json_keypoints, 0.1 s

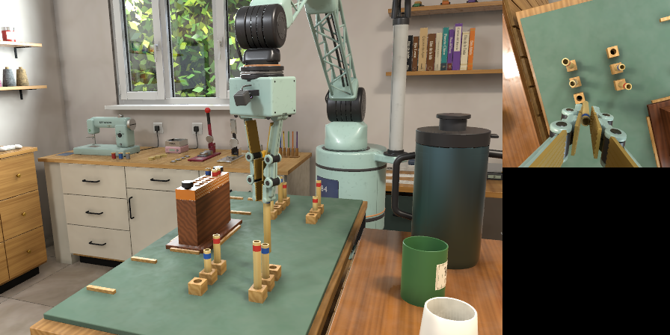R 824 524 210, 1 0 -100, 24 -97 0, 14. Base. Camera 1357 1271 453, -55 -81 -20, -83 56 -3
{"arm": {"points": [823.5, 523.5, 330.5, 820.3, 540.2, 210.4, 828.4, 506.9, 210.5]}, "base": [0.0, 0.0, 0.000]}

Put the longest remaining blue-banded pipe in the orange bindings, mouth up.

{"arm": {"points": [821.2, 476.0, 356.5, 818.1, 489.6, 236.5, 824.7, 462.8, 236.4]}, "base": [0.0, 0.2, 0.000]}
